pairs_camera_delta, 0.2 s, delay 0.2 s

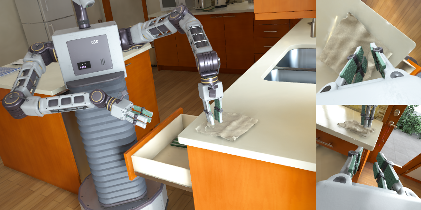R -54 60 1348, 89 38 -24, -40 42 -81, 40. L 225 51 1264, 17 93 31, -95 24 -18, 21. Camera 1546, -14 -91 -39

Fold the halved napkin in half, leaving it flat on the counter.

R: position x=+0 y=+0 z=+0 | L: position x=+1 y=+10 z=+3 rotation rx=+1.8 ry=+5.9 rz=+3.5
